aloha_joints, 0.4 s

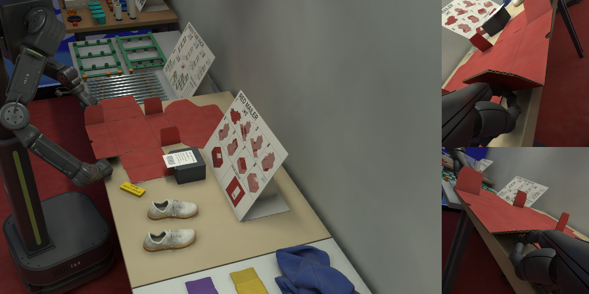R joints -45 19 32 78 111 -67 -99, 126 -372 -9, 13 42 -90, 88 37 29, 0, tips 28 66 79, 25 93 102, 5 34 54, -8 32 49, -19 31 46. L joints -5 28 -59 109 9 -45 1, 237 -6 6, 1 -1 -100, -49 87 -1, 0, tips 28 -66 80, 25 -93 102, 4 -34 54, -8 -32 50, -18 -31 46. Torso joints 871. Base. Camera -369 -1810 1241, 47 64 -60, 82 -57 4
[-0.095, 0.490, -1.027, 1.906, 0.155, -0.777, 0.017, 0.00, 0.028, -0.066, 0.080, 0.025, -0.093, 0.102, 0.004, -0.034, 0.054, -0.008, -0.032, 0.050, -0.018, -0.031, 0.046, -0.792, 0.328, 0.551, 1.359, 1.938, -1.175, -1.732, 0.00, 0.028, 0.066, 0.079, 0.025, 0.093, 0.102, 0.005, 0.034, 0.054, -0.008, 0.032, 0.049, -0.019, 0.031, 0.046, 0.871, 0.000, 0.000, 0.000]

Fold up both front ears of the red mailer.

[-0.094, 0.490, -1.028, 1.903, 0.155, -0.781, 0.015, 0.00, 0.028, -0.065, 0.080, 0.025, -0.091, 0.102, 0.004, -0.034, 0.054, -0.009, -0.032, 0.050, -0.018, -0.031, 0.047, -0.691, 0.485, 0.516, 1.135, 2.004, -1.290, -1.810, 0.00, 0.028, 0.066, 0.079, 0.025, 0.092, 0.102, 0.005, 0.033, 0.054, -0.008, 0.032, 0.049, -0.018, 0.031, 0.047, 0.872, 0.000, 0.000, 0.000]
